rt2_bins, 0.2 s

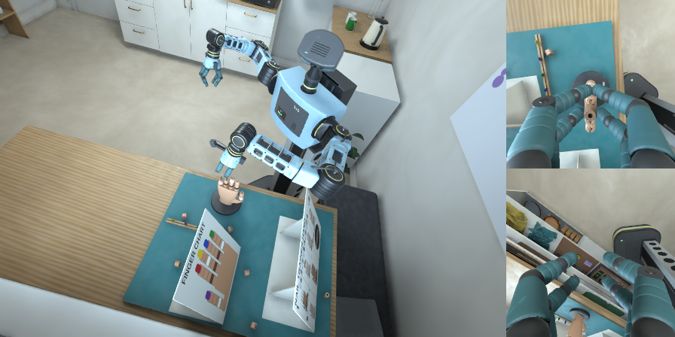R 283 -442 227, 17 13 -98, -98 15 -15, 31, tips 19 -24 131, 19 24 131, -19 23 131, -19 -24 131. L 499 96 243, 15 -19 -97, -79 -61 -1, 0, tips 19 9 129, 19 -5 128, -19 -15 131, -19 14 131. Base. Camera 831 595 1051, -43 -44 -79, -83 54 15

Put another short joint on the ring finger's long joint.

0 128 128 128 128 128 128 183 128 128 128 128 128 128 128 128 128 128 128 128 128 129 120 130 128 128 255 128 128 128 128 128 128 128 128 128 128 128 128 128 128 128
